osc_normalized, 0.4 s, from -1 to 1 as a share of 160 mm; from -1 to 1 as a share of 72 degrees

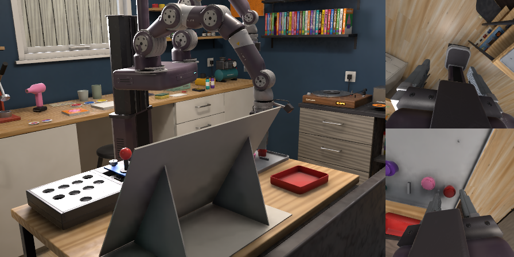R 524 -274 870, 0 0 -100, -6 100 0, 48. L 380 190 1087, 0 0 -100, 0 -100 0, 94. Base. Camera 736 -1547 1263, -34 91 -25, 94 34 -3

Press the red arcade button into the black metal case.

[-0.002, -0.001, -0.018, 0.000, 0.000, 0.000, -0.01, 0.000, 0.000, 0.000, 0.000, 0.000, 0.000, -1.00, 0.000, 0.000, 0.000]
